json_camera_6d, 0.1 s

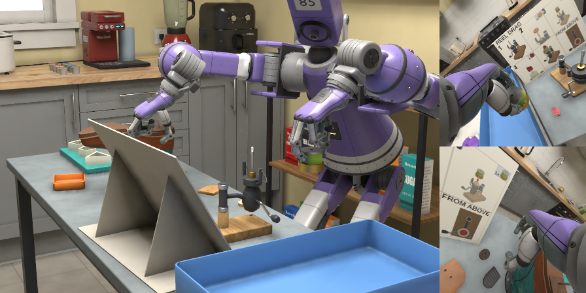R -178 -7 1707, 0 96 30, -97 7 -24, 31, tips 16 15 113, 15 80 115, 6 44 74, -10 40 66. L 189 14 1364, 1 97 24, 87 -12 47, 36, tips 14 -19 124, 24 -70 125, 6 -70 126, -10 -44 56. Base. Camera 575, 0 -97 -24
{"right": {"position": [-0.178, -0.007, 1.707], "rotation": [0.255, 0.287, -0.923, -0.967, 0.072, -0.245], "gripper": 0.031, "thumb": [0.016, 0.015, 0.113], "index": [0.015, 0.080, 0.115], "middle": [0.006, 0.044, 0.074], "ring": [-0.010, 0.040, 0.066]}, "left": {"position": [0.189, 0.014, 1.364], "rotation": [-0.490, -0.207, 0.847, 0.872, -0.123, 0.474], "gripper": 0.036, "thumb": [0.014, -0.019, 0.124], "index": [0.024, -0.070, 0.125], "middle": [0.006, -0.070, 0.126], "ring": [-0.010, -0.044, 0.056]}, "base": [0.000, 0.000, 0.000]}

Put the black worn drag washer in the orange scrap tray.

{"right": {"position": [-0.175, 0.033, 1.712], "rotation": [0.117, 0.347, -0.931, -0.993, 0.033, -0.112], "gripper": 0.029, "thumb": [0.016, 0.017, 0.109], "index": [0.016, 0.076, 0.109], "middle": [0.006, 0.044, 0.073], "ring": [-0.010, 0.040, 0.065]}, "left": {"position": [0.189, 0.014, 1.364], "rotation": [-0.490, -0.207, 0.847, 0.872, -0.122, 0.474], "gripper": 0.021, "thumb": [0.015, -0.036, 0.121], "index": [0.023, -0.063, 0.123], "middle": [0.006, -0.062, 0.123], "ring": [-0.010, -0.044, 0.056]}, "base": [0.000, 0.000, 0.000]}
